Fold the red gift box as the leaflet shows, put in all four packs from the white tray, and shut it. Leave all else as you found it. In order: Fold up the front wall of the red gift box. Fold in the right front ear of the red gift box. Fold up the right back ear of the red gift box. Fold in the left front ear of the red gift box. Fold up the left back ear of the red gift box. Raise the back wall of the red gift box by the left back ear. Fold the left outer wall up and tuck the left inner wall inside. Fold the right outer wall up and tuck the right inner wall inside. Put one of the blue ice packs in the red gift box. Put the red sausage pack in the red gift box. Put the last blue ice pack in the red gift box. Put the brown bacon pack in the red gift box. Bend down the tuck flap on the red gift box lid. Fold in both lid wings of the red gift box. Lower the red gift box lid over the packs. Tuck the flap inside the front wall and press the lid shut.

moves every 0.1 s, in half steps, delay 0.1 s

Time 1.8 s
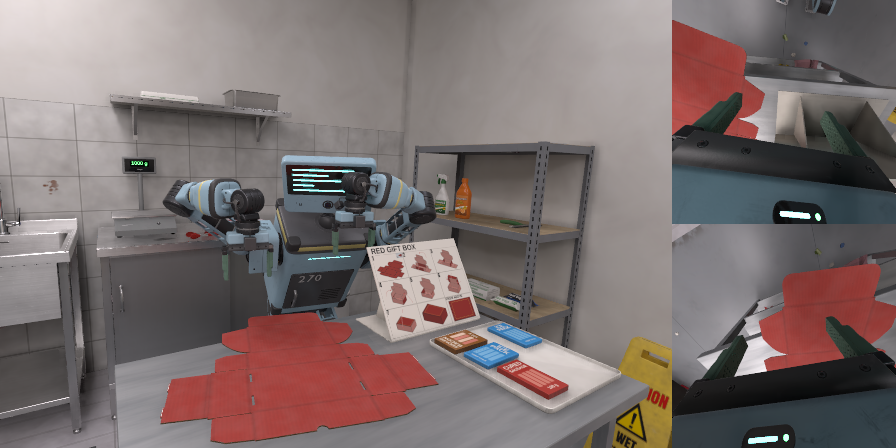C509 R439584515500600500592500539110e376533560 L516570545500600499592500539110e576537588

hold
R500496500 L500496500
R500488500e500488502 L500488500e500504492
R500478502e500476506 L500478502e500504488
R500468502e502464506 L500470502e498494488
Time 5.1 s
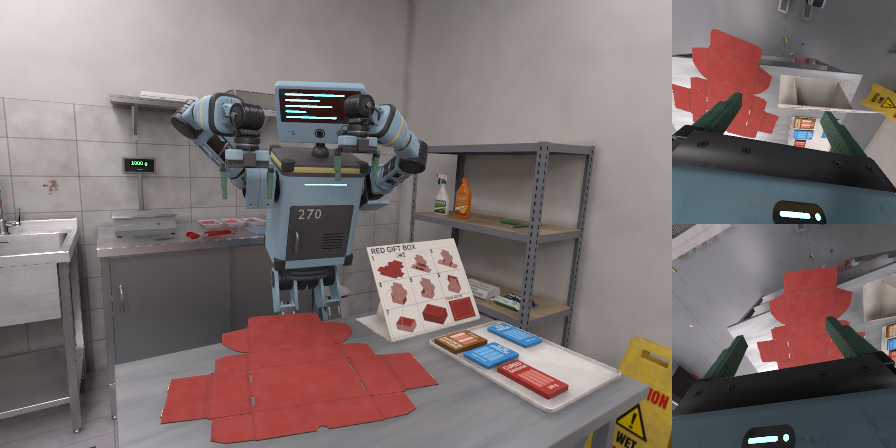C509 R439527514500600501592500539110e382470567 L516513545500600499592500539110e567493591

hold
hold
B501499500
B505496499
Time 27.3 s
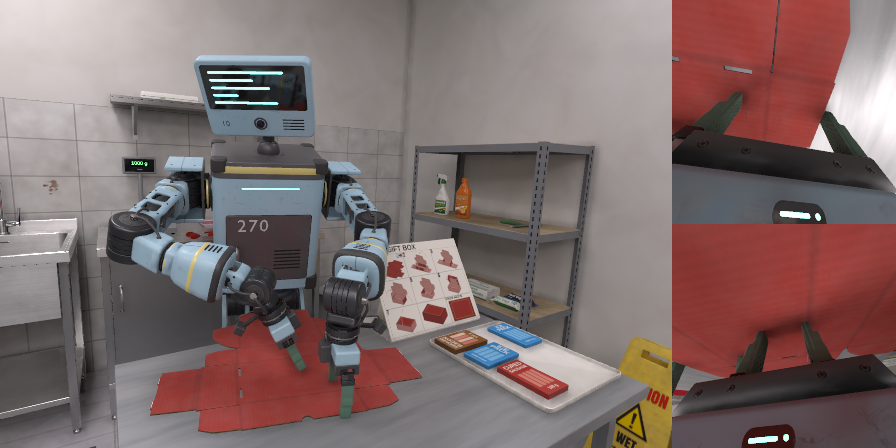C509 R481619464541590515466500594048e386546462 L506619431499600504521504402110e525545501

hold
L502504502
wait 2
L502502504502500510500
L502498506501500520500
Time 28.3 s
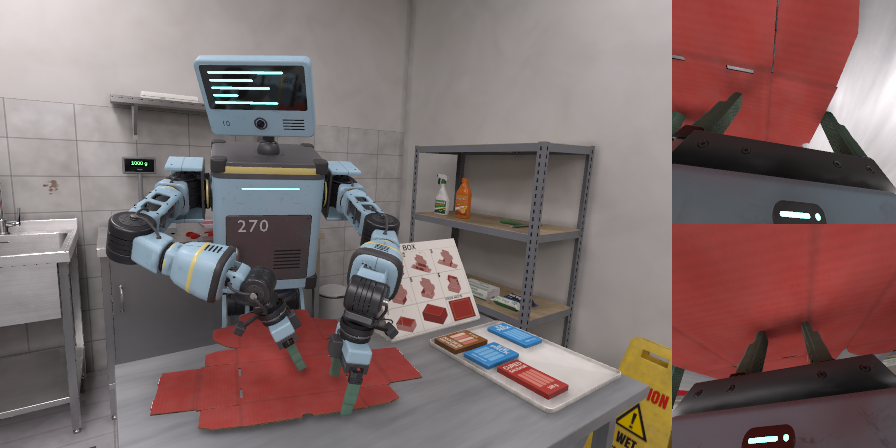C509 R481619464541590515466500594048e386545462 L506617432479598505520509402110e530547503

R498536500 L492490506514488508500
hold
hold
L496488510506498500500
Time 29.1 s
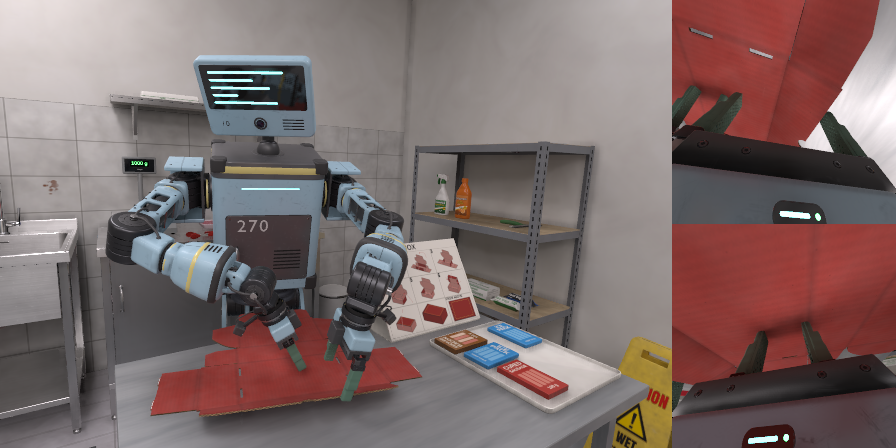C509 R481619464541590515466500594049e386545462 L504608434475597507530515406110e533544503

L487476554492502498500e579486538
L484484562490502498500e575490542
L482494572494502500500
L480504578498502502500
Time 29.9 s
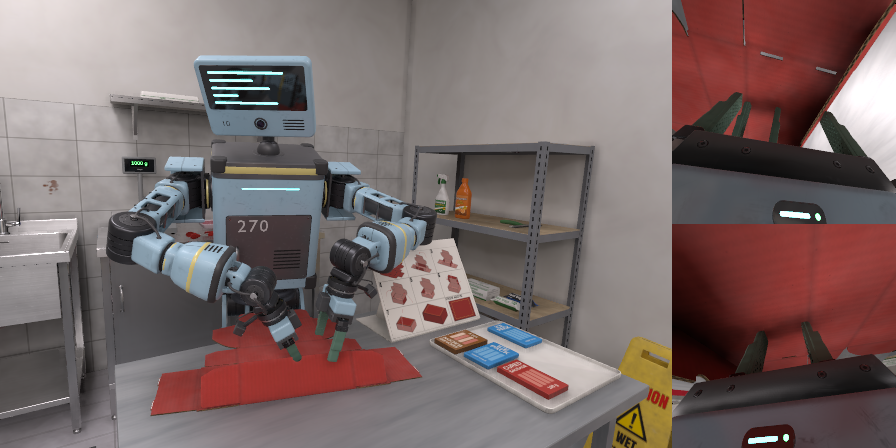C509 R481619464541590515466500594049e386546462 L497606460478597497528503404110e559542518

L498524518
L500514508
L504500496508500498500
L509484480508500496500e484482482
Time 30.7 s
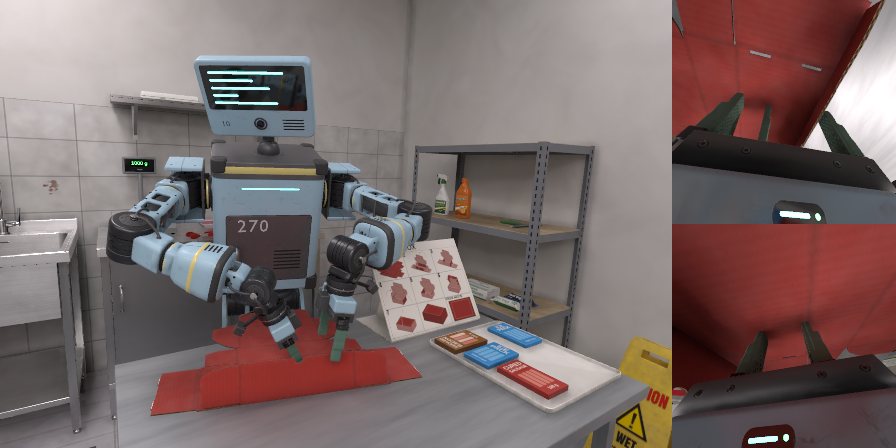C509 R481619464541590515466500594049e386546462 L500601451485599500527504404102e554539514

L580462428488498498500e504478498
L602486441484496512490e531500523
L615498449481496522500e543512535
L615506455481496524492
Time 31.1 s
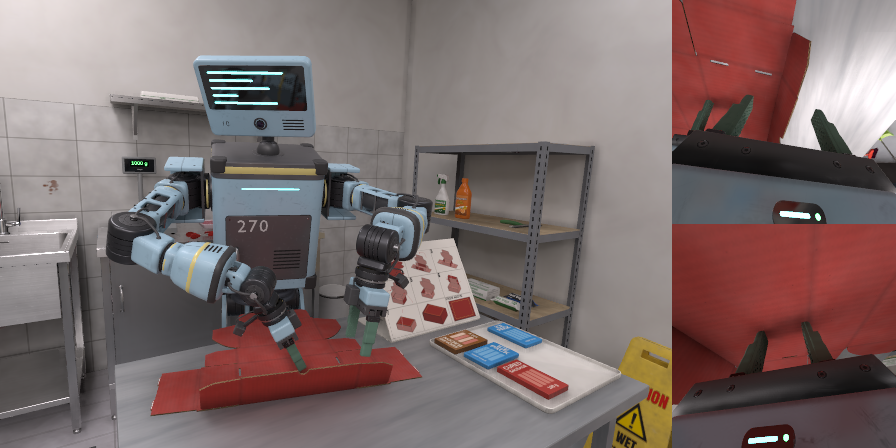C509 R481619464541590515466500594049e386546462 L518594438483598491529496404082e554534513

L609510457481496524500
L601506461483498522496
L579508468486498518500
L557506475490498512500
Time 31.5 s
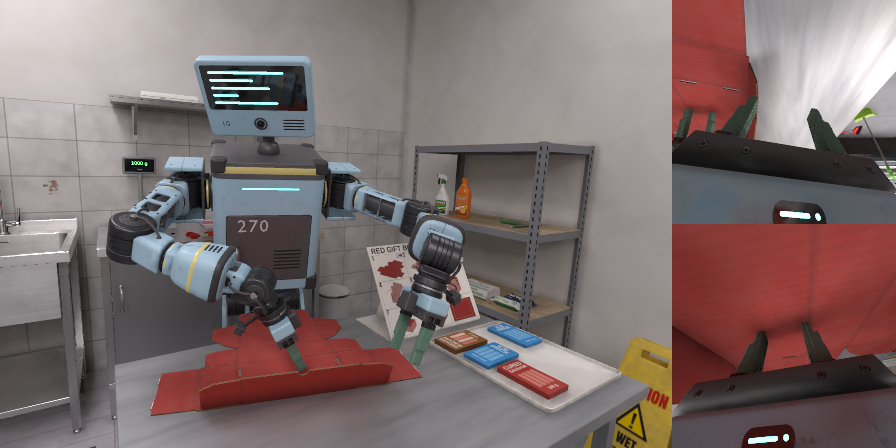C509 R481619464541590515466500594049e386546462 L540595430467592478532489406070e560539518

L528506487
L508504494498500502500
L500504496
hold
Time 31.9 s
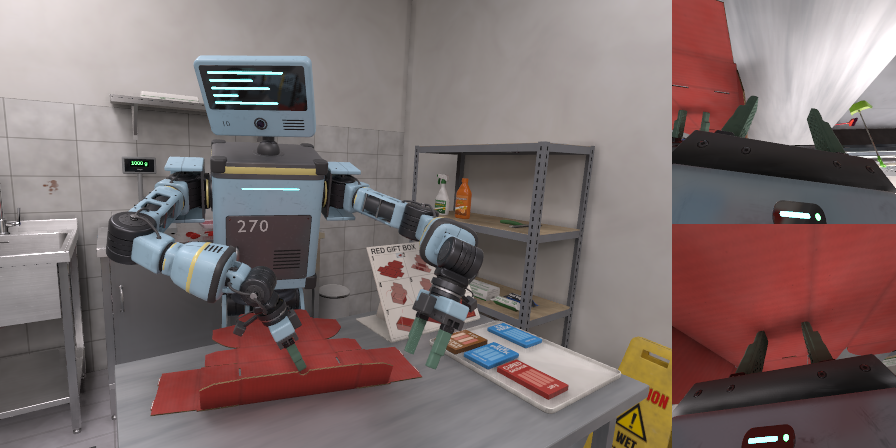C509 R481619464541590515466500594049e386546462 L545595428464590475533487406070e559540518

L500508496
L494524496
L484548498502500500503
L474574499
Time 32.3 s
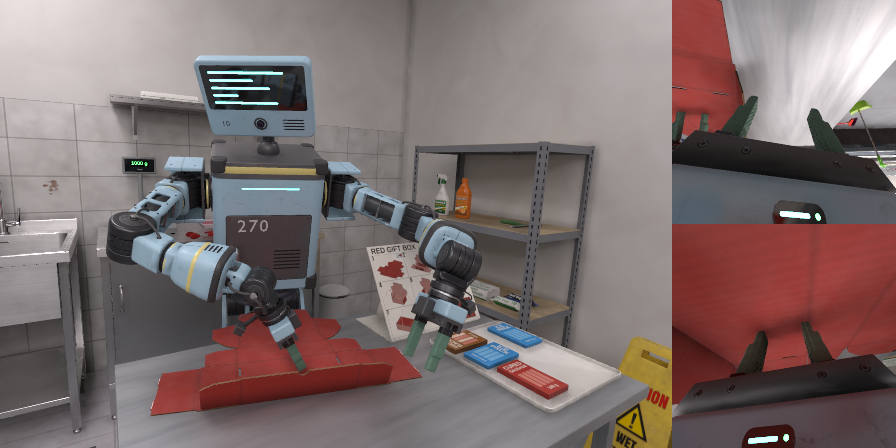C509 R481619464541590515466500594049e386546462 L544598428464590475533487406070e559541518

L468586503502500500523e484536500
L467574519504500502500e500528510
L465550533506502502538
L457528547514506500500
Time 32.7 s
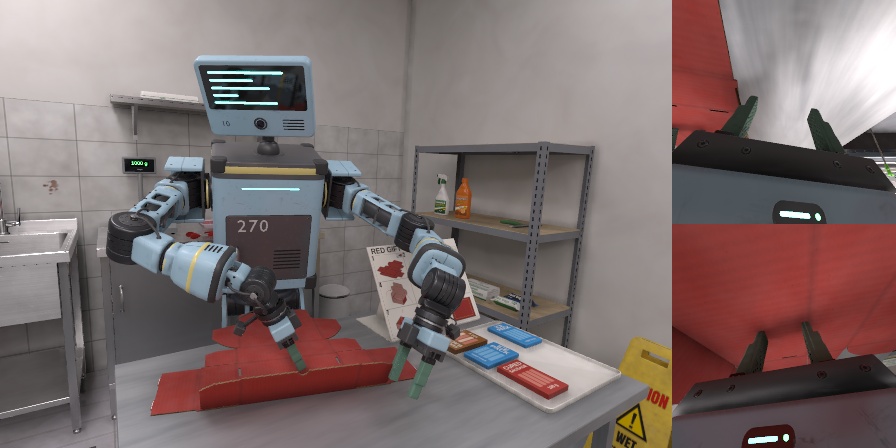C509 R481619464541590515466500594049e386546462 L537613431463590477533489406078e556548518

L437518548520508497525
L421510532520506487500
L420504512517504476500
L422500496513502472500
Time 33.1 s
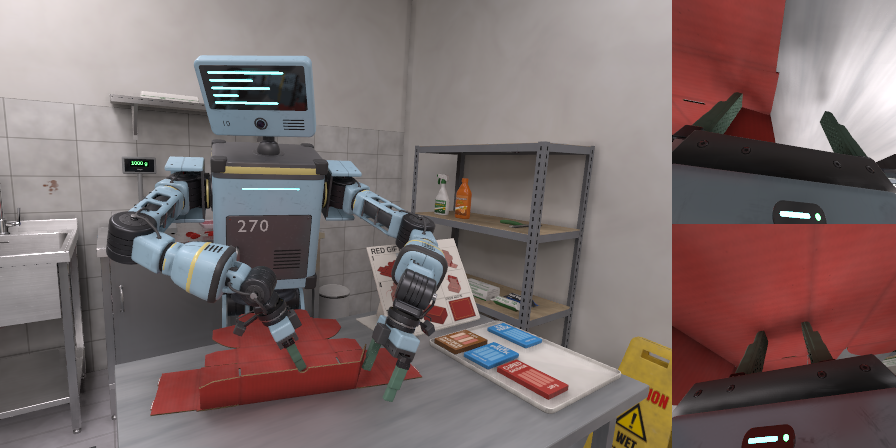C509 R481619464541590515466500594049e386546462 L521616440471595491527500404110e555548517

L432500484509500474477
L446500485507500478500e449480459
L462502489504500484461
L470502493504498490500
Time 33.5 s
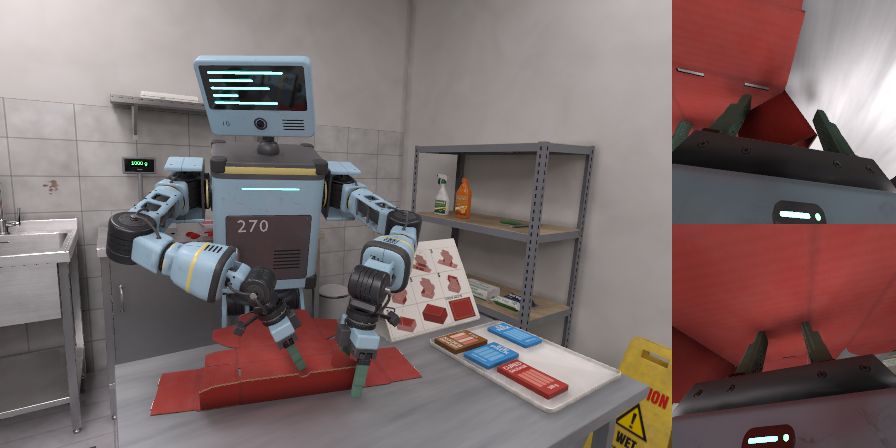C509 R481619464541590515466500594049e386546462 L510615438486599496527500404081e547545510

L478502495502498492462
L482502496502500494500
L486502496502502496462
L488502496502500496500
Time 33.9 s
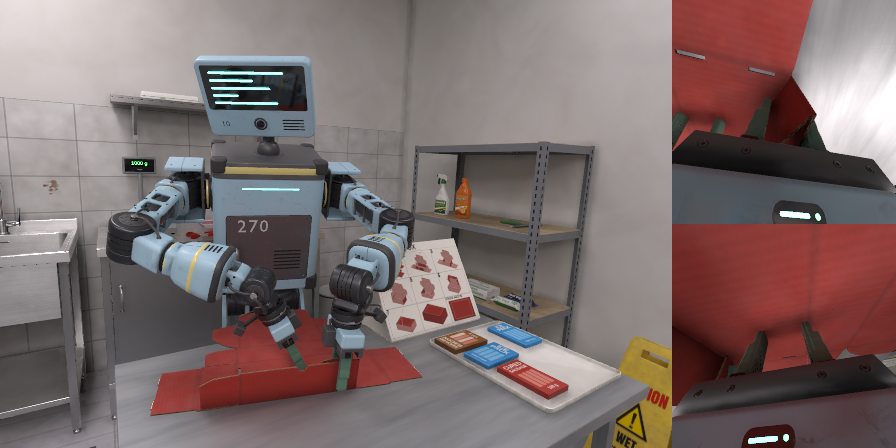C509 R481619464541590515466500594049e386546462 L505615437492600497528500404030e541544507

L492504496
L496502494
L498502494
hold
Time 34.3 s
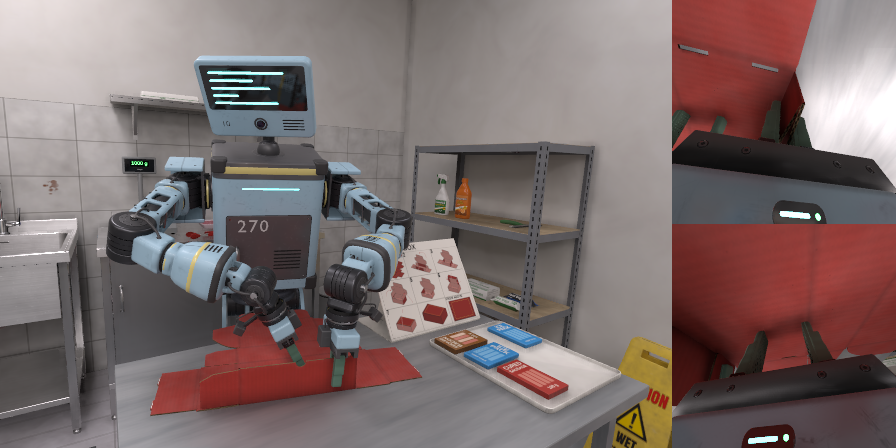C509 R481619464541590515466500594049e386546462 L504615438493600499528501404012e539544506

L502502494498500500540
L514502500498500502540
L530500509498500504540
L548498517500500504540
L559494522500500502540
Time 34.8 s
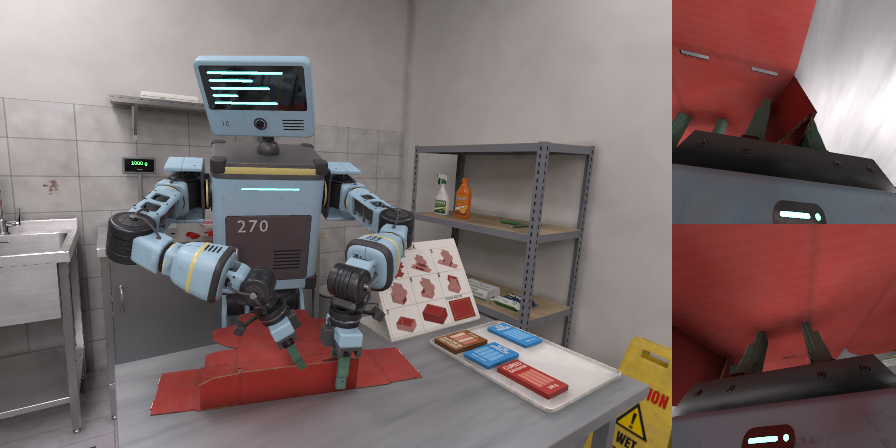C509 R481619464541590515466500594049e386546462 L506615439492600498528500404043e543544507

L567490528500500500528
L567488536500508500513e561482540
L547490551498536498500
L518494568496568498500
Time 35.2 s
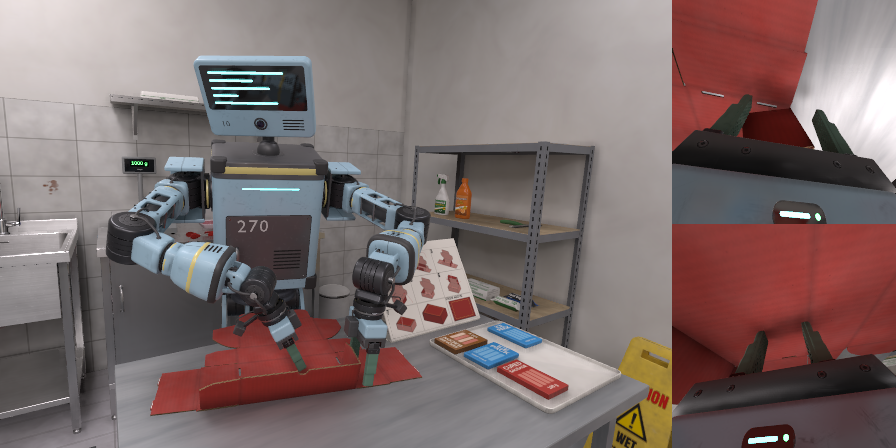C509 R481619464541590515466500594049e386546462 L519612445492600497526499403084e555542515

L494500586494592498500
L482502594494606498497e547490547
L476504595494610496500e539486541
L476504595492612496500e535488539
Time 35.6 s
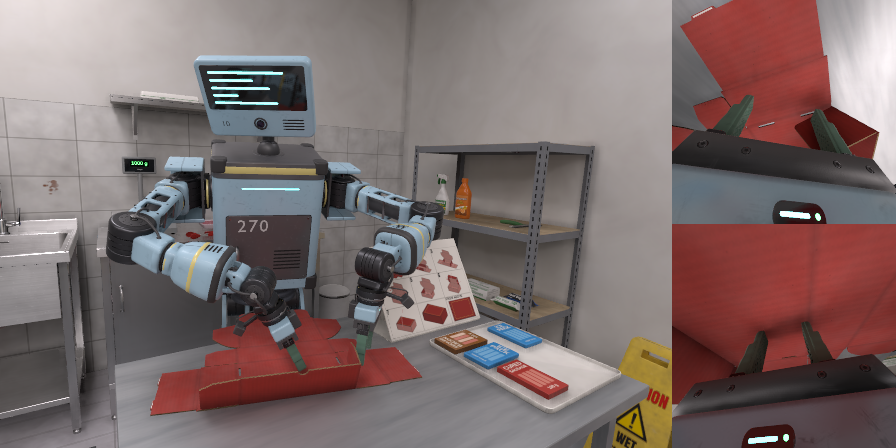C509 R481619464541590515466500594049e386546462 L519611463493600498464495407081e566540525

L478508589494610498500e529492535
L482512576496598498500
L487520552498564500500
L493530528500528500500
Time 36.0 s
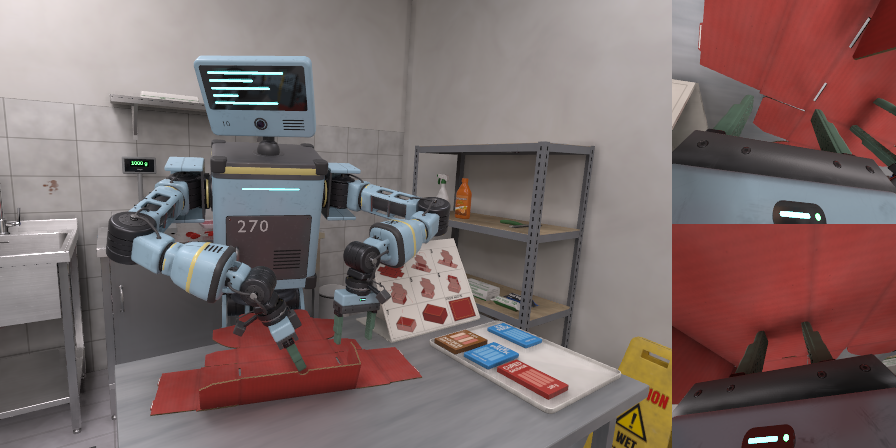C509 R481619464541590515466500594049e386546462 L514612482494600498408494460081e573538532

L498538510500508500500
L500536500
L502522498
L502508496
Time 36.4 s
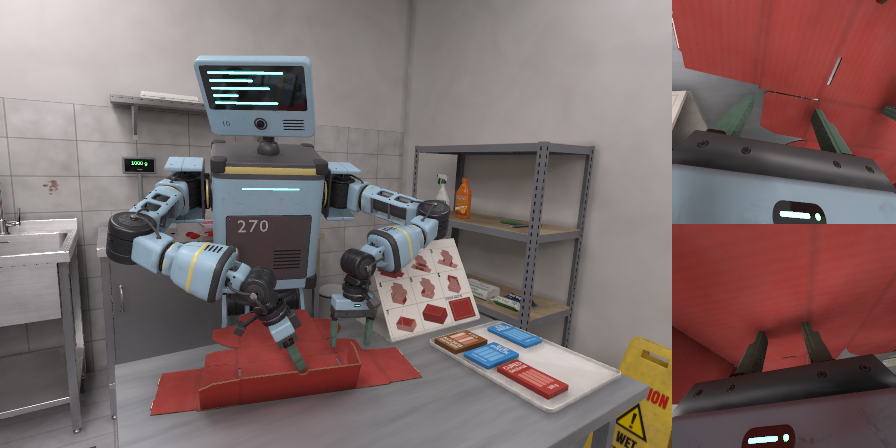C509 R481619464541590515466500594049e386546462 L513619486495600498404494473081e573541533

hold
hold
L492504494
L484502490
L478502487500500502497
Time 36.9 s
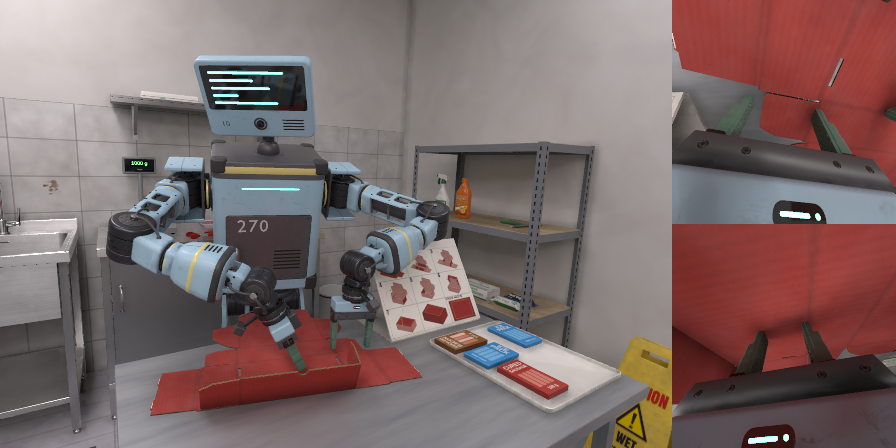C509 R481619464541590515466500594049e386546462 L513619486495600498404495472082e572541533

L480502489
L488502492
hold
hold
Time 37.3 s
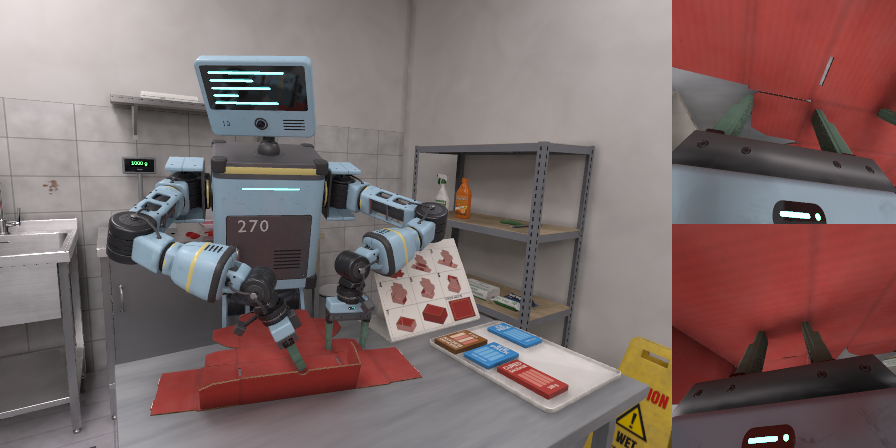C509 R481619464541590515466500594049e386546462 L510619485496600498404496472082e570542530

hold
hold
L490498494500500506497
L490492494500500506497
L488482492
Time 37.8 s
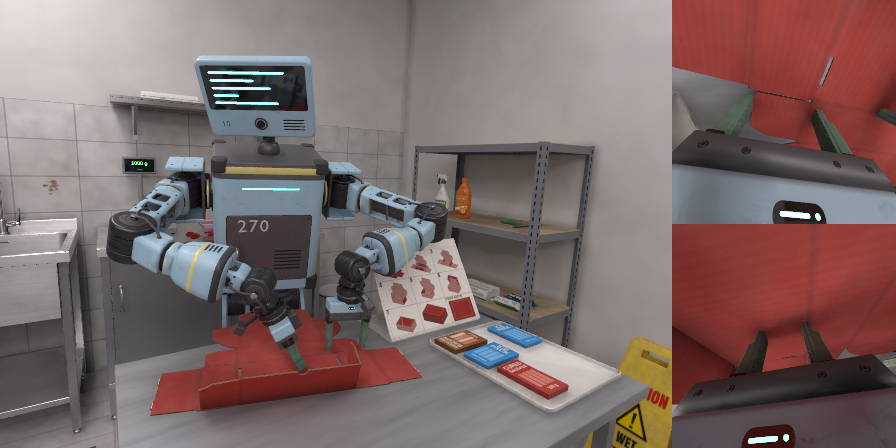C509 R481619464541590515466500594049e386546462 L510619485496600499404496472082e570542530

L484472492
L478462489498502504500
L470454487498502504490
L458450483e487476478
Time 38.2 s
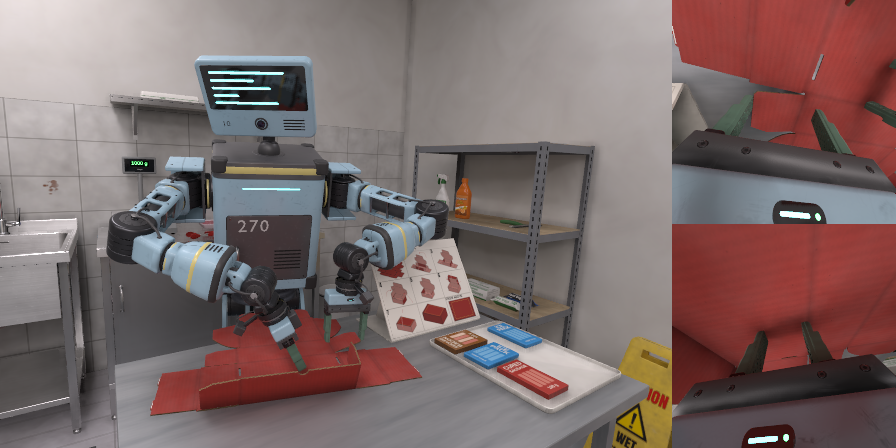C509 R481619464541590515466500594049e386546462 L509612485497600499404497472078e570539529

L444454481498502510460e483478474
L437468478496502516460
L427492476491502526462
L427526474491502530500
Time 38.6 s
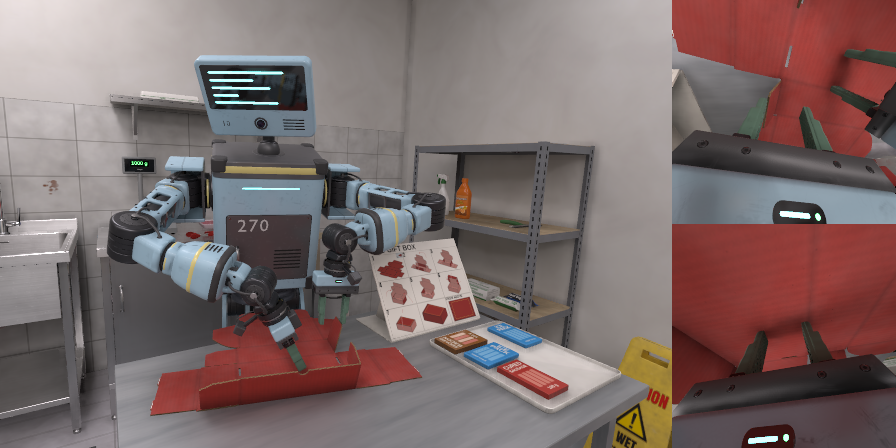C509 R481619464541590515466500594049e386545462 L499601482493600497404492472039e567533524

L437548478493500530500
L456560485495500520500
L470554487496500512500
L486550492
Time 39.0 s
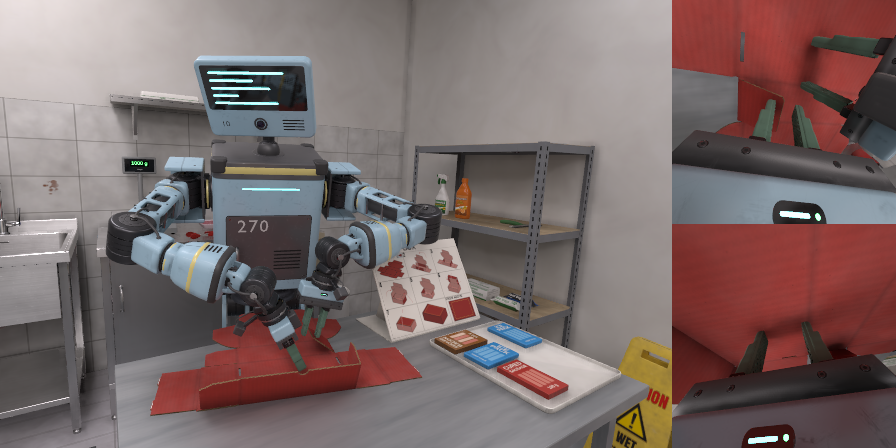C509 R481619464541590515466500594049e386546462 L486611478476597493407475473025e563544522

L500542496
L504524498
L504508498
L508490498
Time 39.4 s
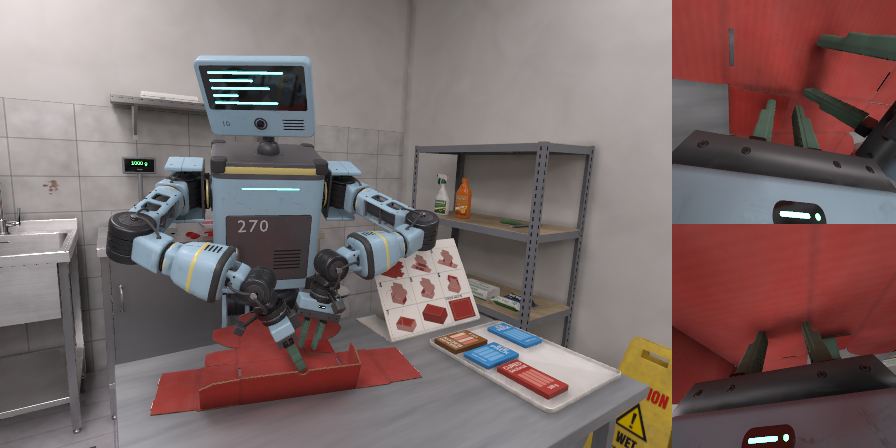C509 R481619464541590515466500594049e386546462 L486616478476597492407474473024e562547522

L514476500502500498500
L526460503504500492500
R498532500 L536452507504500486500e512456498
R496518498 L550454509506500482500e514452502
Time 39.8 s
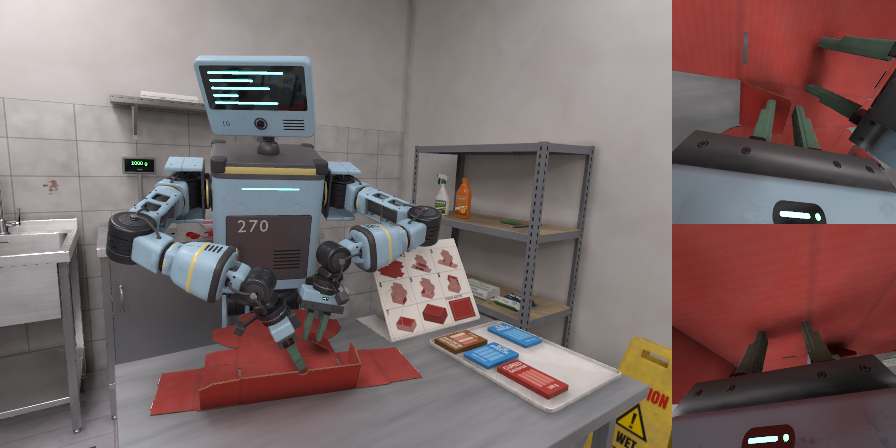C509 R481619464541590515466500594049e386546462 L489610479480598494406479473025e564543523

R494496494 L556464513507500480500
R490460486498502502500 L550476511504500484500
R487424476 L536484511504500488500
R471416455496504500500 L520478507
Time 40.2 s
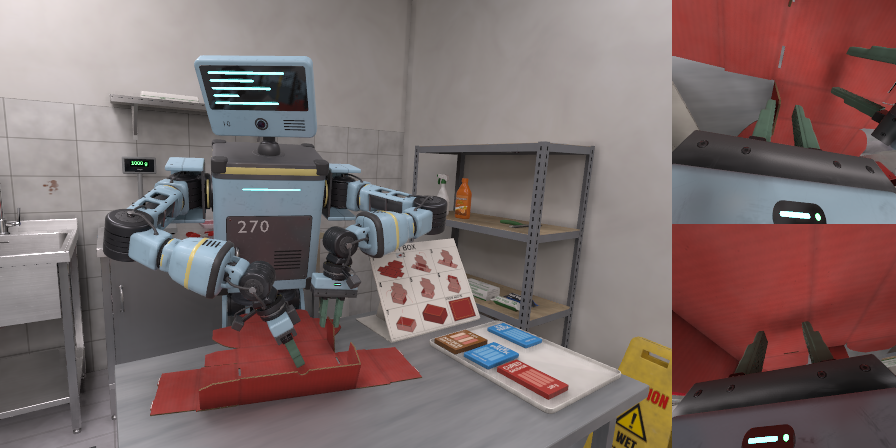C509 R480613461540590514467501594050e384544462 L500603481492600497404491472025e567535524

R454432437494506498500e450456497 L504472498502500498511
R440446420494508498500e442464501 L487478472500498498500
R436456412494508498500e444474503 L471488443498496494520
R434468408494506498500e450484505 L460506421498494492500
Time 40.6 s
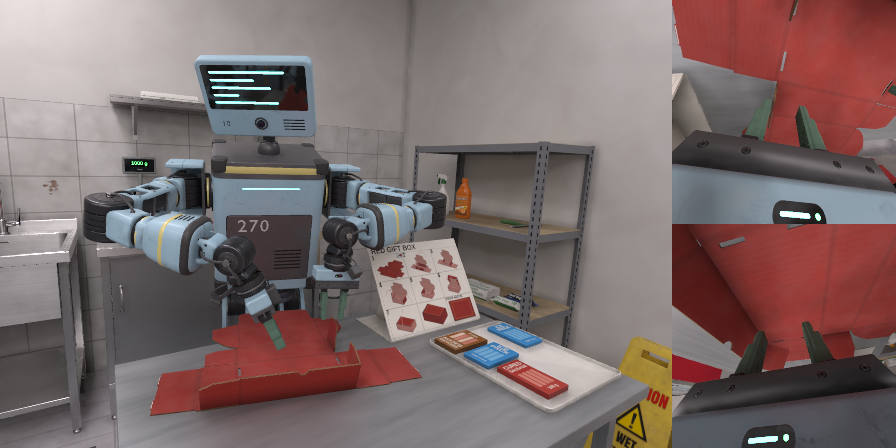C509 R469599447542591508471505596050e374534461 L500597478495600497404494471042e567532523

R434476406494506498507e458490507 L456522409498492492510
R436488402496506498500 L460548417498492492500
R437500400496504500507 L468572435498494494500
R439510400498502500500 L483582466
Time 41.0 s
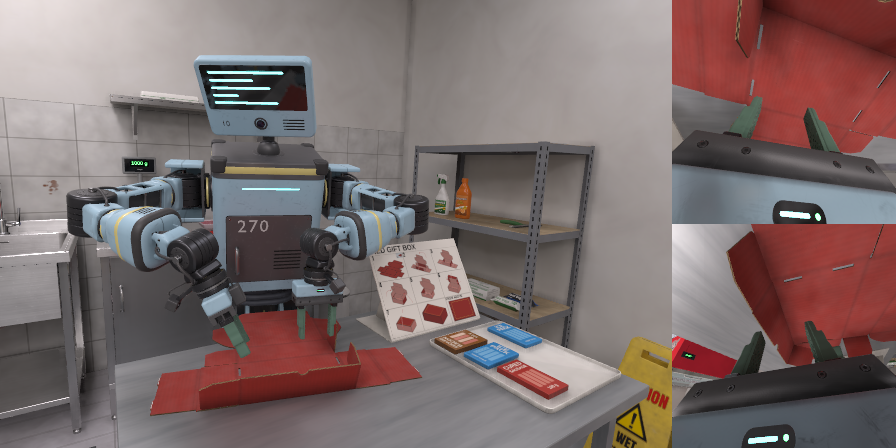C509 R455594427544590502475510596062e365532462 L491603461501600496406500466060e552533511

R441508400498502500505 L494576488
R444508407498502500500 L500562500498500500500e490526500
R448510415496504500500 L500546502
R460508431 L500534500
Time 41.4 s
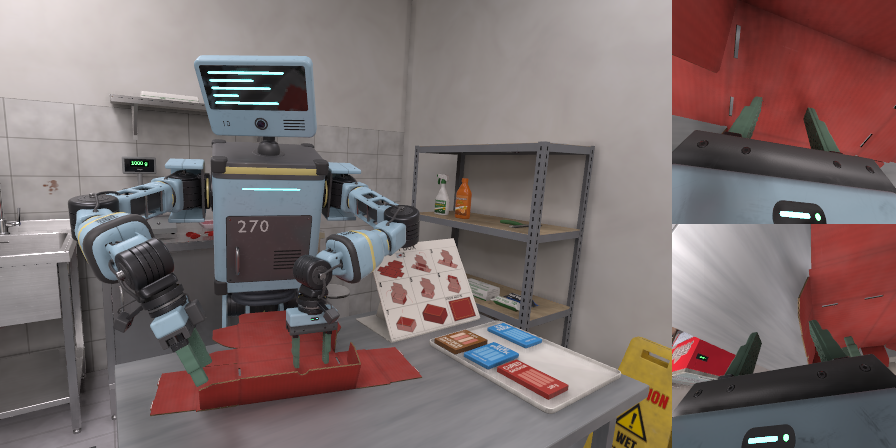C509 R443595406544590500477511597068e366535462 L490617457502600495406500466060e545541508

R471508451498502500500 L500528500
R487504476 L500522500
R494506490500500500503
hold
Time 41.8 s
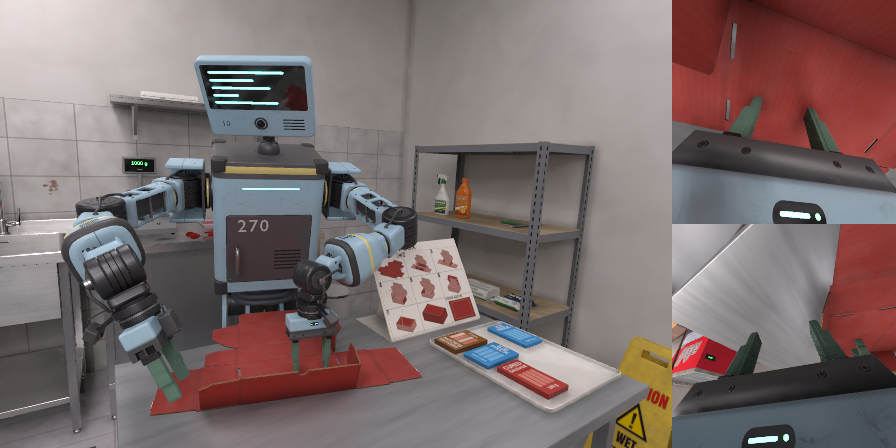C509 R437596398544590499478512597068e371536462 L490619457502600495406500466060e544543508

hold
hold
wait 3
R502502496
R502502494
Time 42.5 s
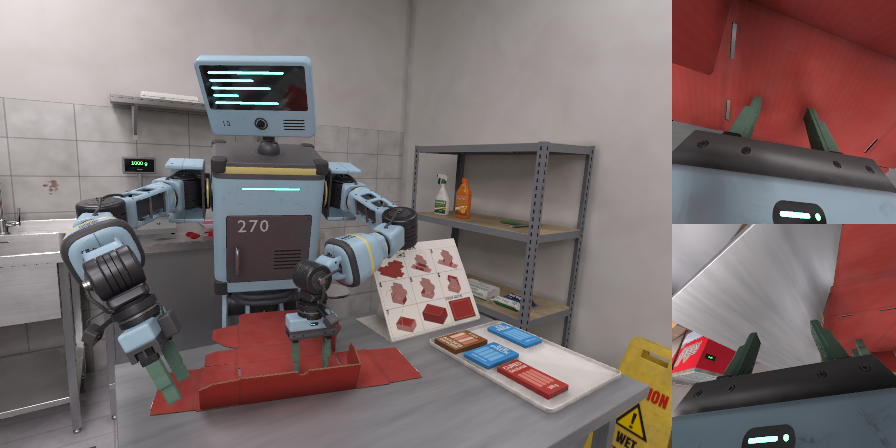C509 R437596398544590499478512597071e371536462 L490619457502600495406500465060e544543508

hold
hold
hold
R508522502e502502500
R514544508500500500503e506514502
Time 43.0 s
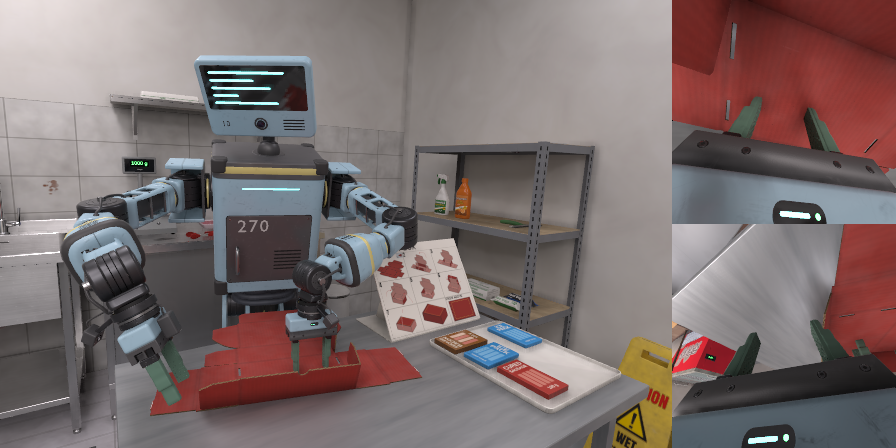C509 R437596397544590499478512597071e371537461 L490619457502600495406500465060e544543508

R522570515e514530504
R526582519500500500519e518538506
R517576532504498502500e504536506
R511552546506498502521e486522506
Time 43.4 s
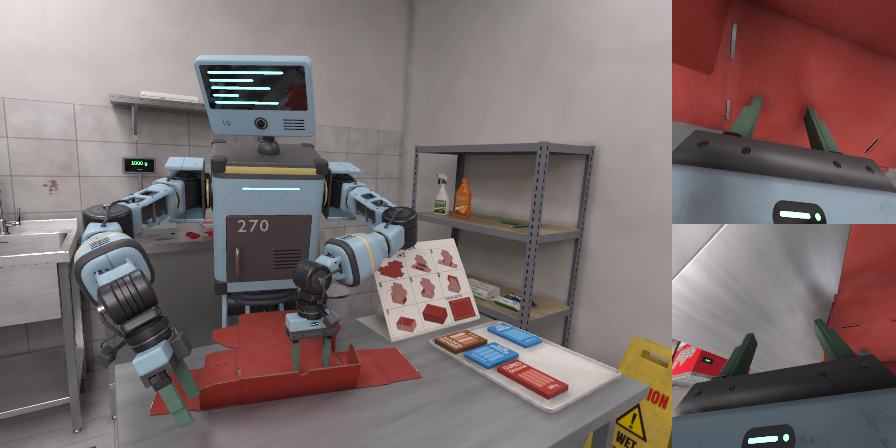C509 R441609400544590499478512597088e374542462 L490619457502600495406500466060e544543508

R514530564512496506500e484506504
R526514575514492512504e498494500
R546510569507494520500e524486493
R563504556501498528500e552478489
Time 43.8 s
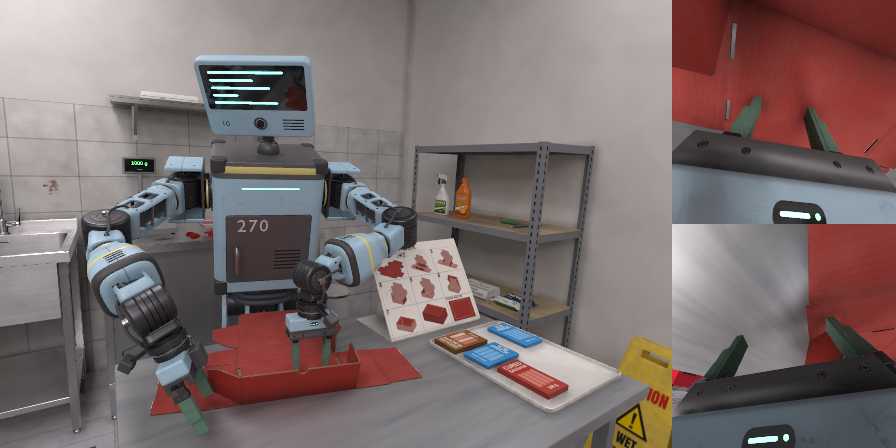C509 R444616414539592507473504596110e372544463 L490619457502600495406500465060e544543508

R569500540495500530500e574476490
R565498524493502528477e584478494
R554498515493502522500
R542500515496500516460
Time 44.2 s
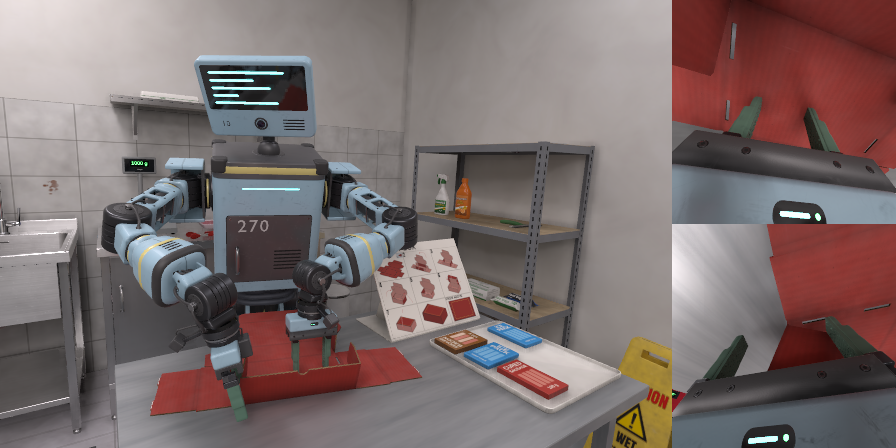C509 R458616423520598506472500596104e386539461 L490619457502600495406500465060e544543508

R530500511498500512473
R522500509498500510461
R518500508498500506500
R514502504498500504461
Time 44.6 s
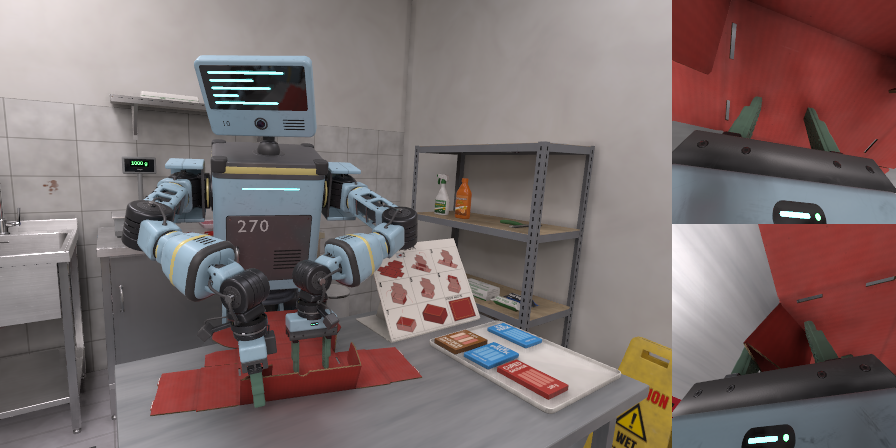C509 R465616426510599503472500596049e396538462 L490619457502600495406500465060e544543508

R512502502
R510502502500500504500
R508500498
hold
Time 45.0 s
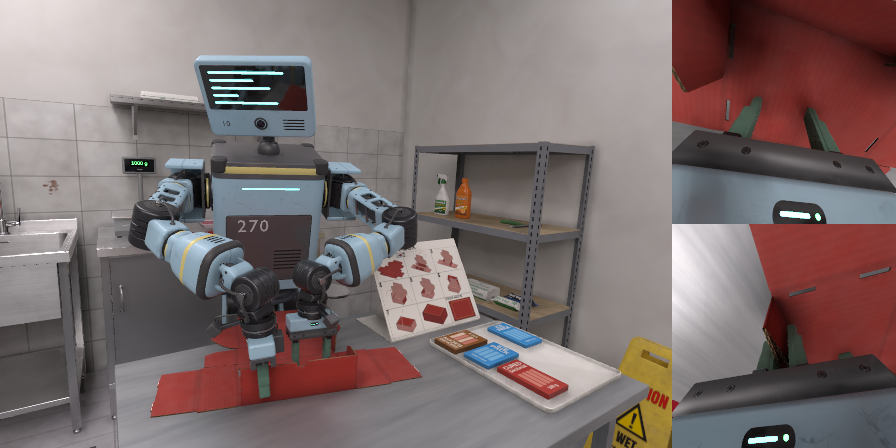C509 R467616428507600503472499596012e400538462 L490619457502600495406500465060e544543508

hold
R502500496498500498540
R488498496500500496540
R470498495500500496540
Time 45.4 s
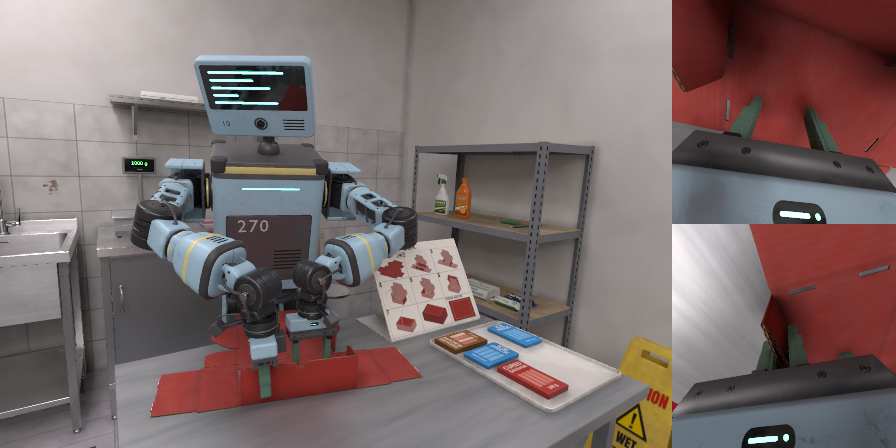C509 R467616428506600502472500596020e400538462 L490619457502600495406500465060e544543508

R452496491500500496540
R442494489500500498537
R430490486e434482494
R424488492500496500507e428478496
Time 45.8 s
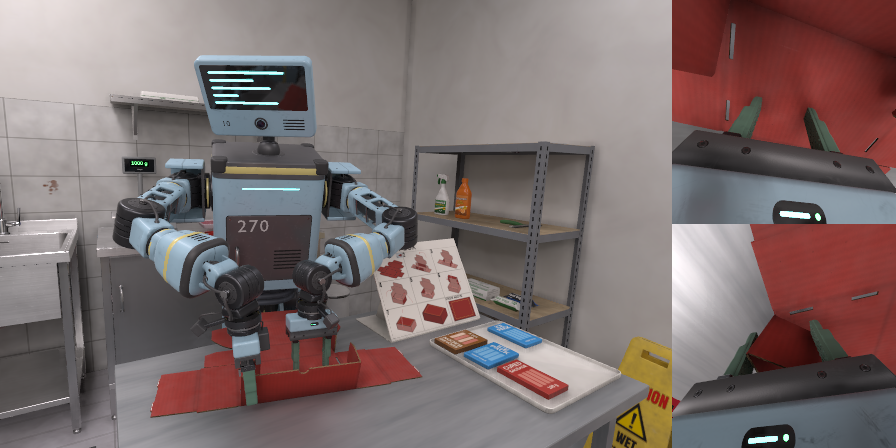C509 R458615427509600502472500596077e390537461 L490619457502600495406500465060e544543508

R432490518498468500500e426480500
R445496549496436500500e430486504
R458498573494410500500e436486506
R466500587494394500497e444488507
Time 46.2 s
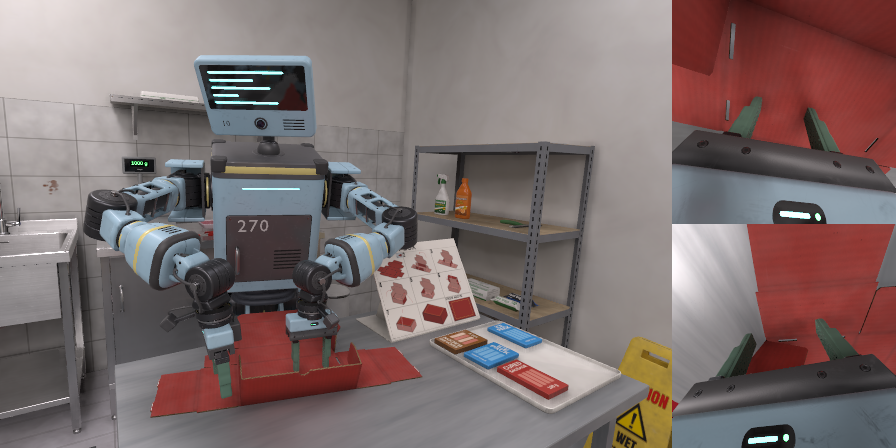C509 R444612431508600502450502587084e374532461 L490619457502600495406500465060e544543508

R470504595494388500500e450490509
R470504595492388500500e458490509
R472506589492390500500e466490509
R474510577494400500500e476496507
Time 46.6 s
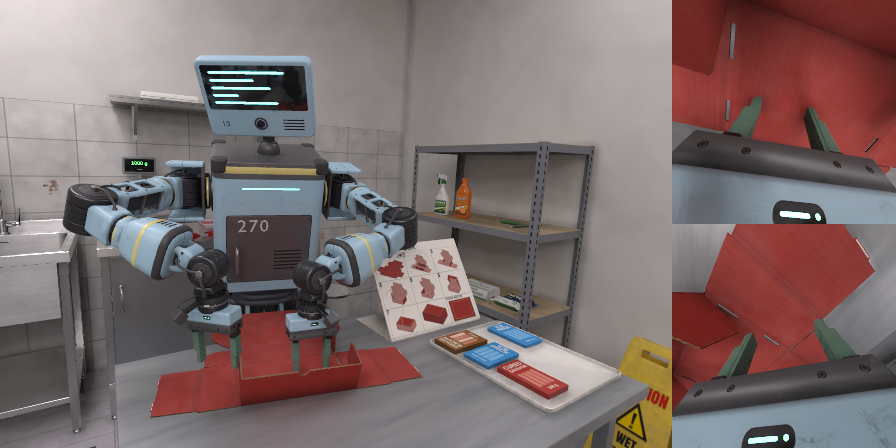C509 R437612451507600502403506524081e363530463 L490619457502600495406500465060e544543508

R483518554496434500500
R489530532498468500500
R496536512
R498536502
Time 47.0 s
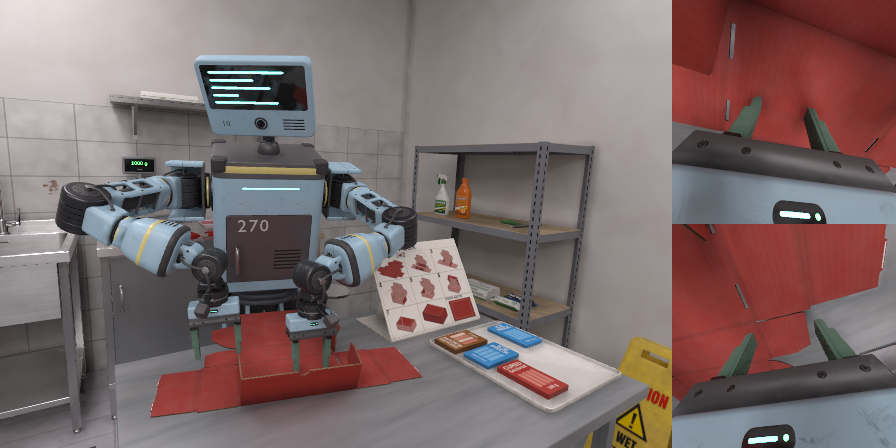C509 R433616463507600501404507473081e359530464 L490619457502600495406500465060e544543508

R500522498
R502508498
R502506498502500500500
hold
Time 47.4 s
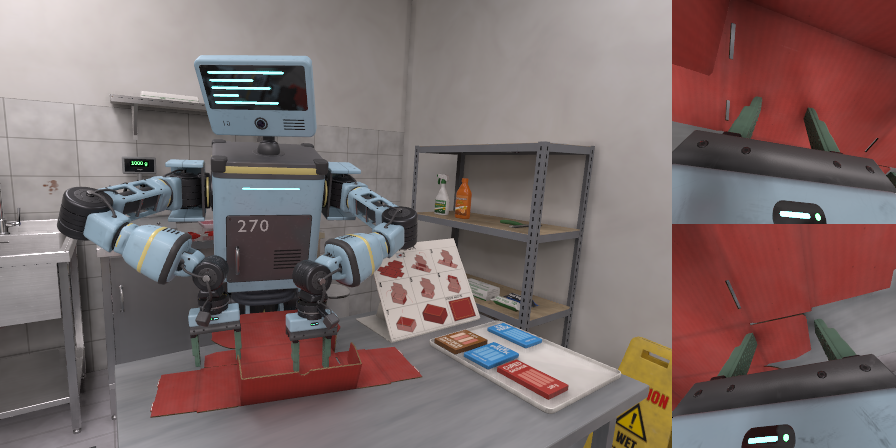C509 R433620464506600501404506472081e360533464 L490619457502600495406500465060e544543508

hold
R508502498500500498500
R516500498
R522500499
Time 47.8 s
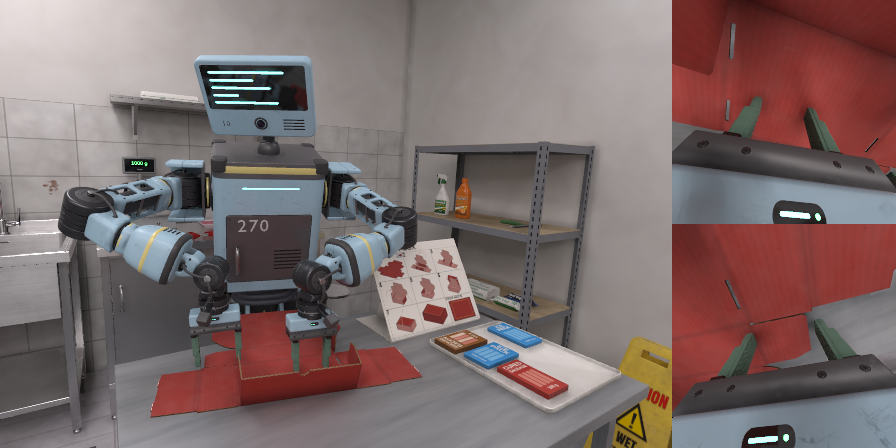C509 R433620464505600502404505471082e360533464 L490619457502600495406500465060e544543508

R520500499
R514500500500498498500
R512500500500498496497
hold
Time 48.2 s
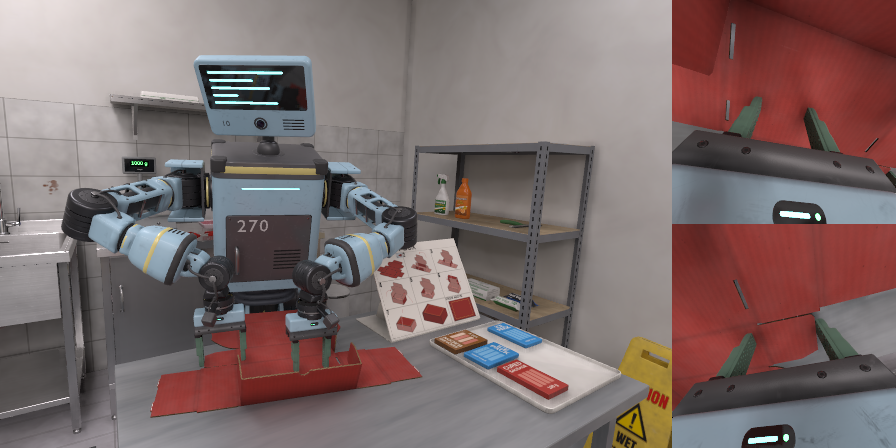C509 R435620464504600502404505471084e363533463 L490619457502600495406501465060e544543508

hold
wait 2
R512496498
R514492498
R516480500
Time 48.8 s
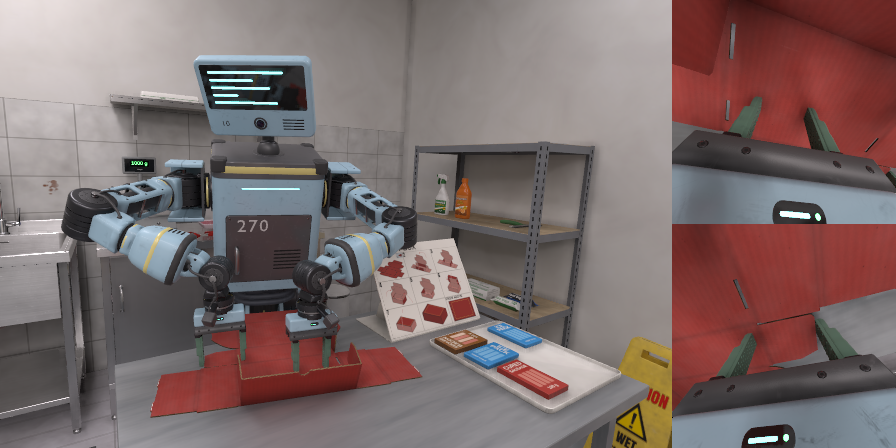C509 R435620464504600502404505471083e363533463 L490619457502600495406500465060e544543508

R518470500500498496507
R526460503
R530454505502500496490
R542448509e522472493
